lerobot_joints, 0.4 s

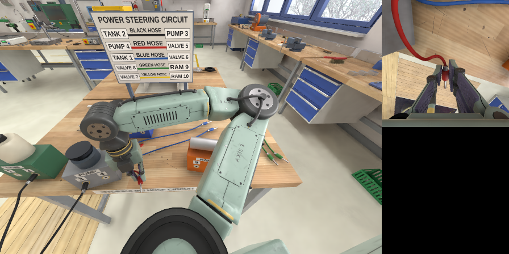R joints 53 107 -71 139 119 -91 -98, 484 98 64, -6 -4 -100, 12 -99 3, 14. Torso joints 616. Base. Head -16 44. Camera 235 -23 500, 69 -20 -69, -28 -96 0
{"j1.pos": 53.0, "j2.pos": 107.3, "j3.pos": -71.2, "j4.pos": 139.1, "j5.pos": 118.6, "j6.pos": -90.9, "j7.pos": -98.0, "grip.pos": 12, "t1.pos": 616.1, "forward.pos": 0.0, "left.pos": 0.0, "turn_left.pos": 0.0, "pan.pos": -16.1, "tilt.pos": 44.0}

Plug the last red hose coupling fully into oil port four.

{"j1.pos": 49.9, "j2.pos": 108.1, "j3.pos": -69.9, "j4.pos": 137.8, "j5.pos": 121.5, "j6.pos": -90.8, "j7.pos": -65.5, "grip.pos": 6, "t1.pos": 615.9, "forward.pos": 0.0, "left.pos": 0.2, "turn_left.pos": 0.0, "pan.pos": -16.0, "tilt.pos": 44.0}
